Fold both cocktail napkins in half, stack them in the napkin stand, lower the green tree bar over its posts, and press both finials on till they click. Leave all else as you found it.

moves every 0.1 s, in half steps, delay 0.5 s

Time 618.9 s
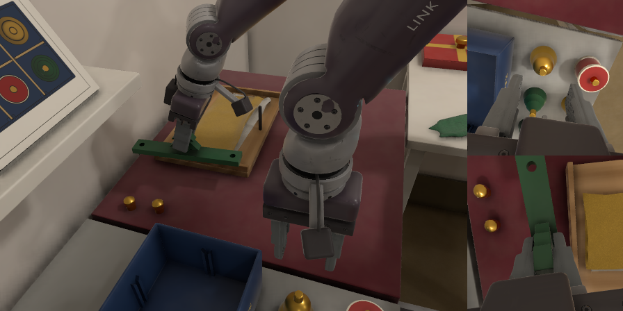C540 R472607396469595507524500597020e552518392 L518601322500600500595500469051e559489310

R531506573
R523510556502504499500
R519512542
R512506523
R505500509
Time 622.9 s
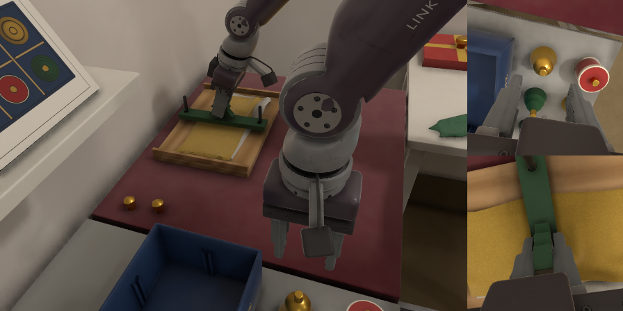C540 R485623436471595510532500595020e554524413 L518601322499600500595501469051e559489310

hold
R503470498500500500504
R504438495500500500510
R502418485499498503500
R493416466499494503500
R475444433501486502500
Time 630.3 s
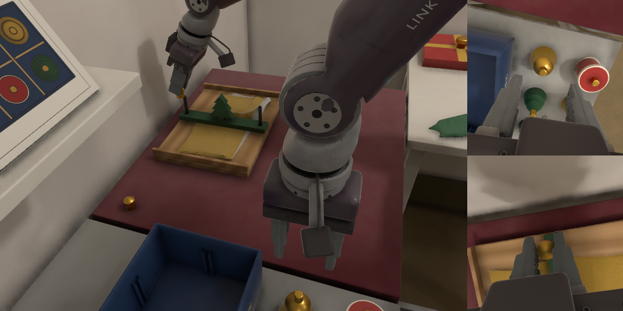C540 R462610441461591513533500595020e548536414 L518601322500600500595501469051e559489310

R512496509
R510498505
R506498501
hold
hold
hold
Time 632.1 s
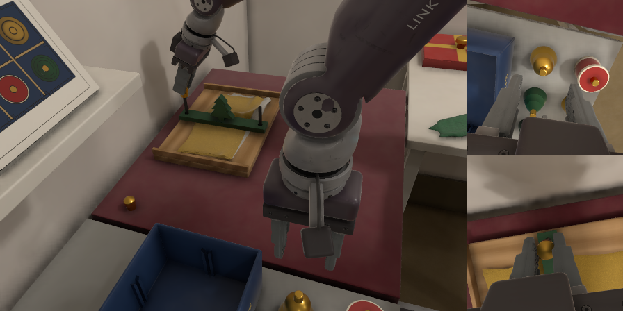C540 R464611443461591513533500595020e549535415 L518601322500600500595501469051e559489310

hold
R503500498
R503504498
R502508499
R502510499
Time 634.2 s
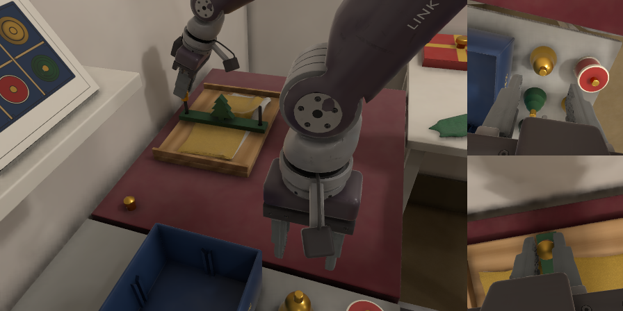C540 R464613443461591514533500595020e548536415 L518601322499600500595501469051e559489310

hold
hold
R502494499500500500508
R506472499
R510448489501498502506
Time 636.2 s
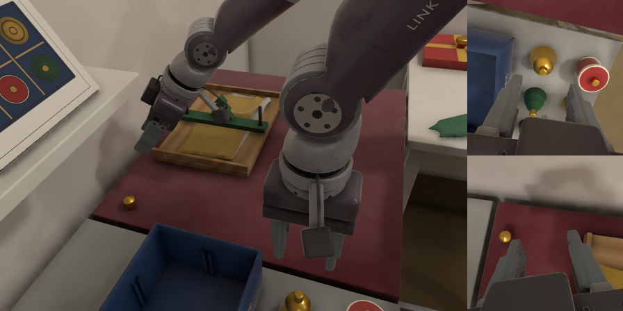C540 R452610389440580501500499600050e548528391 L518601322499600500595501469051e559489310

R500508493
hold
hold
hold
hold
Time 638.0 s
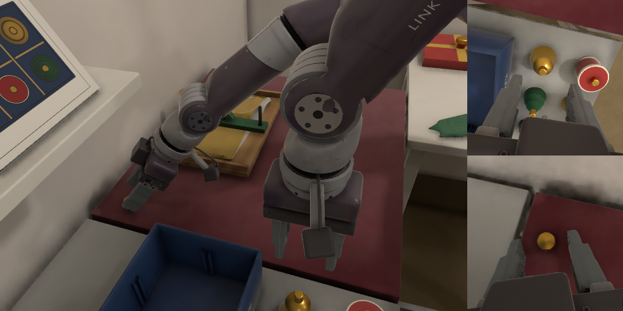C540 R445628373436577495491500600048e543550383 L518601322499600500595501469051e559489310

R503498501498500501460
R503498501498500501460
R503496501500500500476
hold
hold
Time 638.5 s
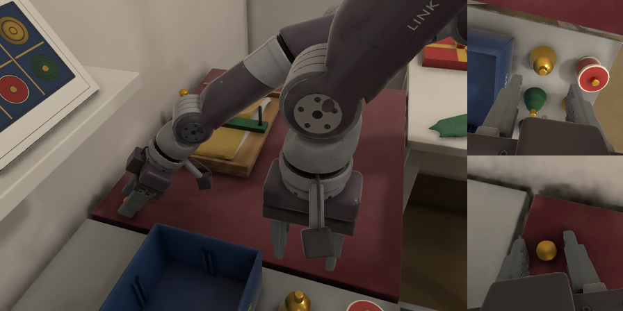C540 R443632373436577495491500600042e542557383 L518601322499600500595501469051e559489310

hold
R503468501
R507438503
R525416518500506500500
R544406534500510500500
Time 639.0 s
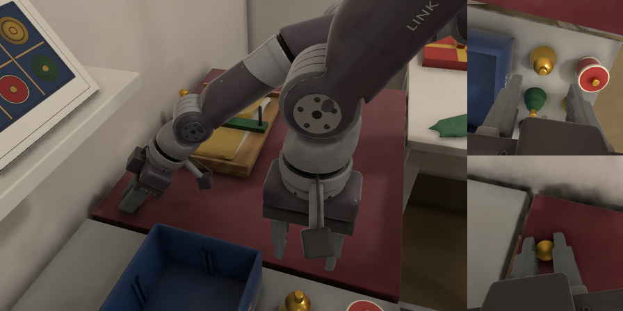C540 R443632373436577494491500600021e542557383 L518601322500600500595501469051e559489310

R563408548501512497500
R576422559501512497500
R587448568501514497500
R596472575501514497500
R599488577501512497500
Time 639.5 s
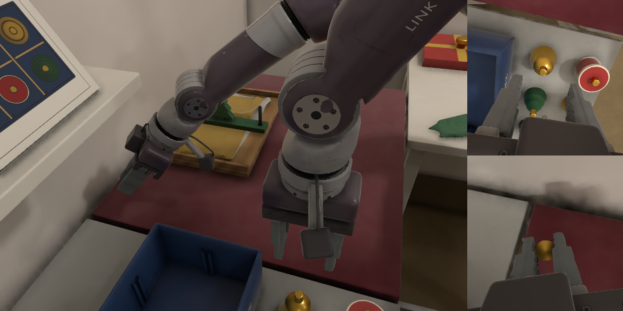C540 R445618376435576496494500600021e543544383 L518601322500600500595500469051e559489310

R602498578501512497500
R602502578499514498500
R602502578499518498500
R597504577501520497500
R591508571502520499500
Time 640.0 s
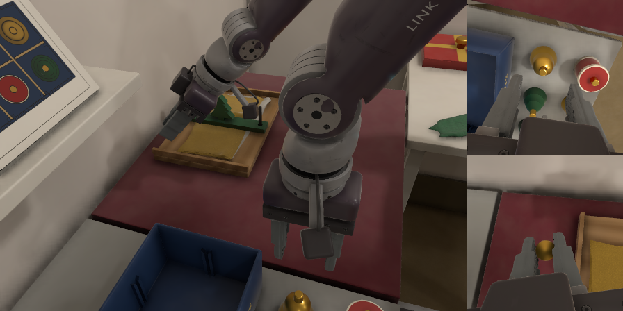C540 R467603394435576504505500600021e557517390 L518601322500600500595500469051e559489310

R575514560502520499500
R560520548502520499500
R549524541500516500500
R542522533500510500500
R525514518
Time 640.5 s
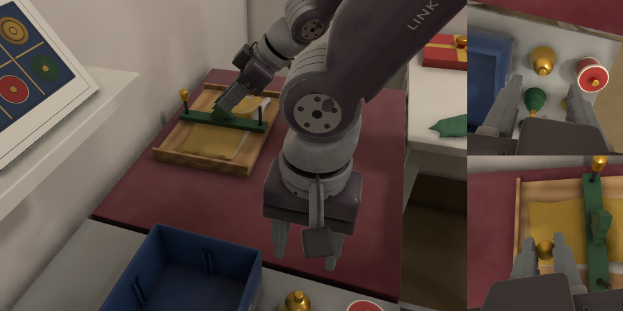C540 R493603415436576512520500598021e578512398 L518601322500600500595500469051e559489310

hold
R503498501
hold
hold
hold
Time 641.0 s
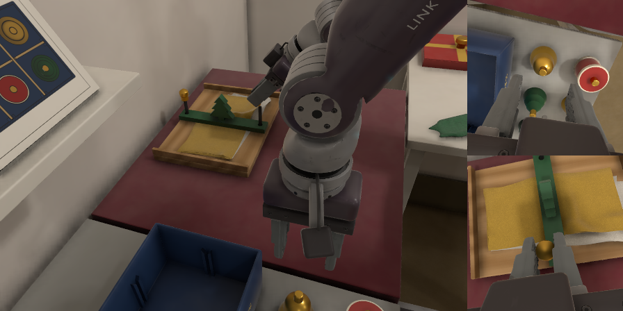C540 R506609427439576521532500595021e591519399 L518601322500600500595500469051e559489310

R505500504
R505502509
R505504509
R505504504
R503504501
R502504499
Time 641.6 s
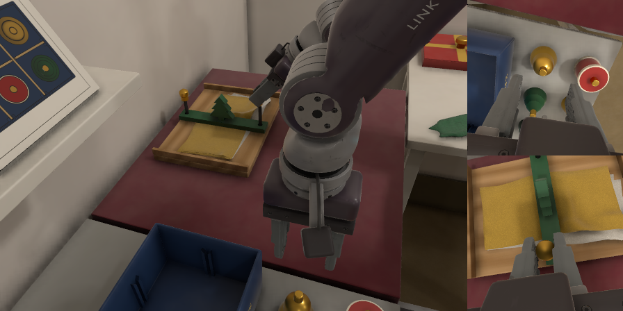C540 R507609427439576521533500595021e592519399 L518601322500600500595501469051e559489310

R502506499
R502506499
R502504499
R502504499
R502504499
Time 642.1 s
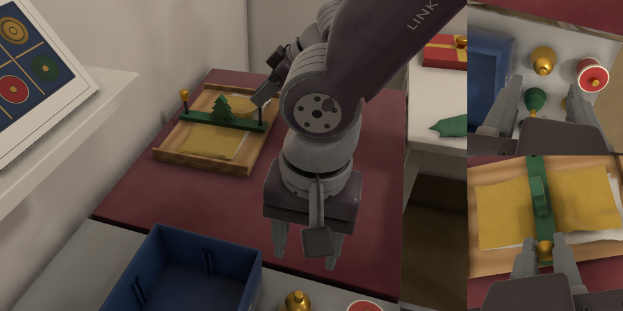C540 R507611429439576521533500595021e591520400 L518601322499600500595501469051e559489310

hold
R502500499
R502502499
hold
hold
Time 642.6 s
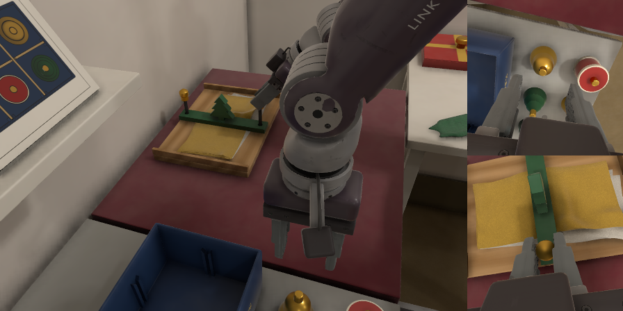C540 R507613428439576521532500595021e591521400 L518601322499600500595501469051e559489310

hold
R502502499e498502501
R502506499e488496503 Le502500499
R502508499e486496504
R502514499e488502503
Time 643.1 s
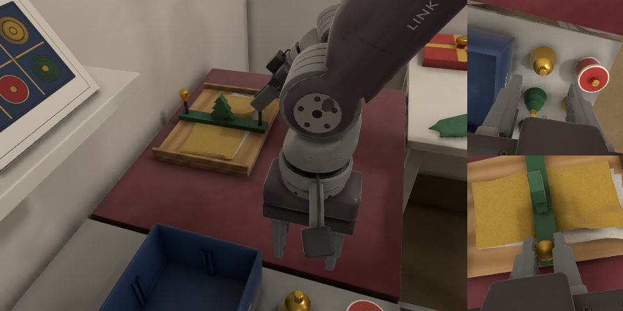C540 R507613428439577520532500595021e590521400 L518601322500600500595501469051e559489310

R502518499e484504505 Le502500499
R502524499e484506505
R498500501500500500500
R500500500498500497500
hold
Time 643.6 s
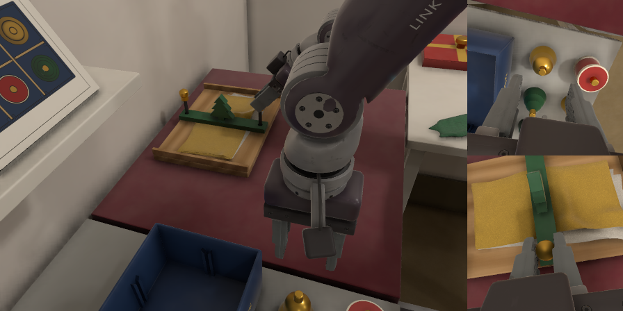C540 R507614428438575521533500595021e589520401 L518601322499600500595501469051e559489310

R498500501500500500500
hold
hold
R500496500500500500500
R500494500
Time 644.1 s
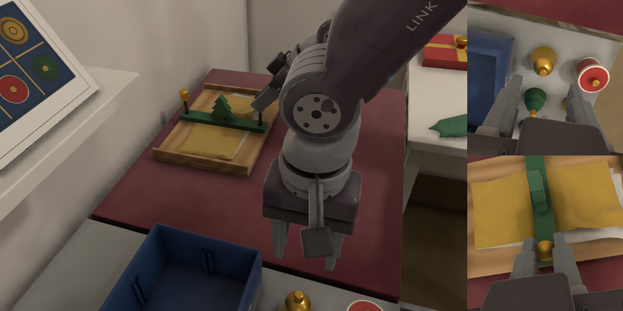C540 R507614428439576521533500594021e588519401 L518601322500600500595500469051e559489310

R500494500500500500500
hold
hold
R502498499
hold
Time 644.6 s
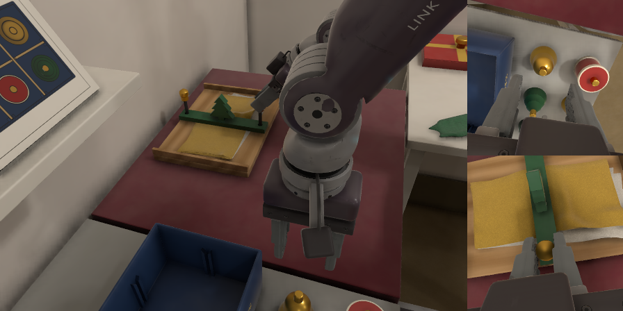C540 R507614428439576521533500594021e588519401 L518601322500600500595500469051e559489310

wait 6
R502498499500500500516
hold
hold
hold
R504494500500500500507
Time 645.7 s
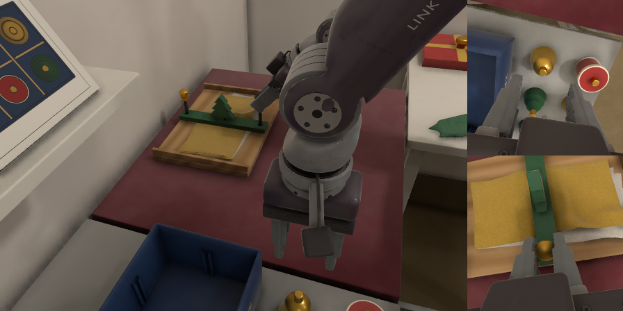C540 R507614428439576521533500594021e588519401 L518601322500600500595501469051e559489310

R510472496e510476496 Le502500499
R519450493500500500507e517454494 Le503502498
R538440486497500495500
R559444478495500489500
R578458470495500484500
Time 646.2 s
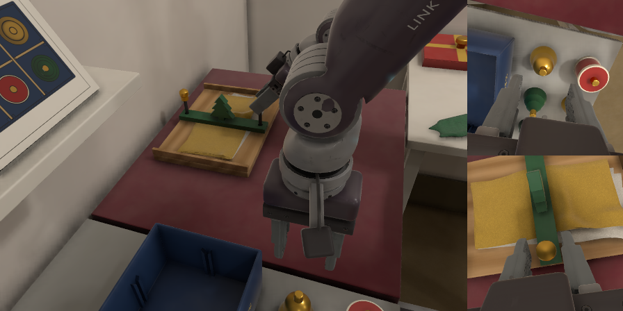C540 R507614428439576521533500594044e588519401 L518601322500600500595501469051e559489310

R589474466493500481500
R596482464491500477500
R597482463492500476500
R596482464491500477500
R591482465492500479500
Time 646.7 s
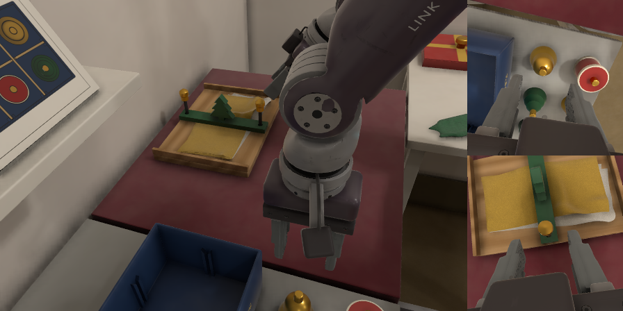C540 R518601425443580520533500594051e596507398 L518601322500600500595500469051e560490309

R580484469493500481500
R563488477495500484500
R537494487496500490500
hold
hold
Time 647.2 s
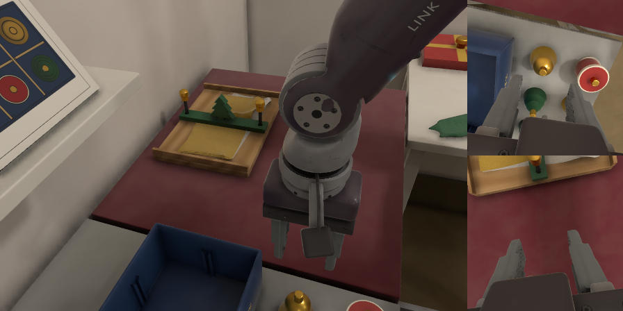C540 R543596416459590514533500594051e605489395 L518601322500600500595500469051e559490309

hold
hold
hold
hold
R501500497
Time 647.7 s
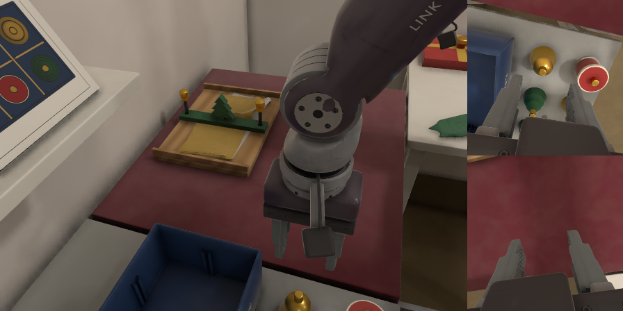C540 R554594412467594511533500594051e612483393 L518601322500600500595501469051e560490309

hold
R502498499
hold
hold
hold
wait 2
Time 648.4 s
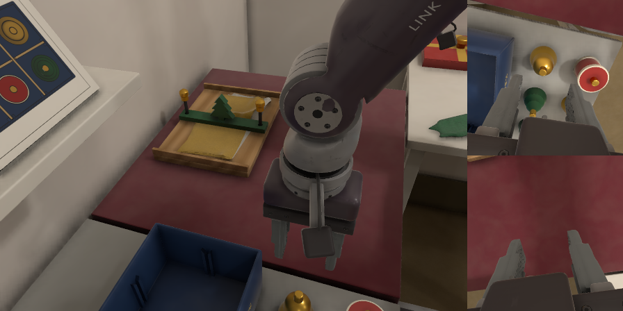C540 R554594412467594511533500594051e612483393 L518601322499600500595501469051e560490309

hold
hold
hold
hold
hold
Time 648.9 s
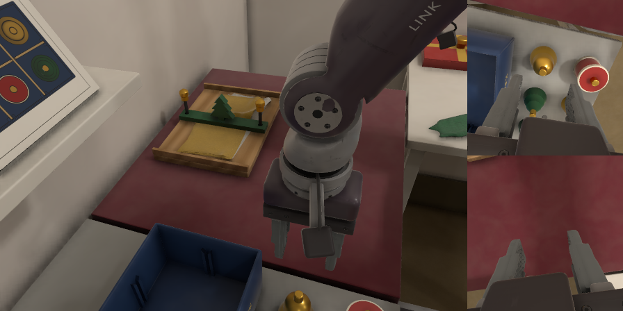C540 R554594412467594511533500594051e612483393 L518601322499600500595501469051e560490309

hold
hold
hold
hold
hold
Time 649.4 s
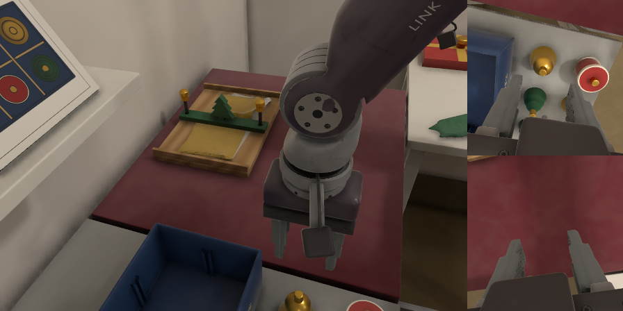C540 R554594412467594511533500594051e612483393 L518601322499600500595501469051e560490309

done
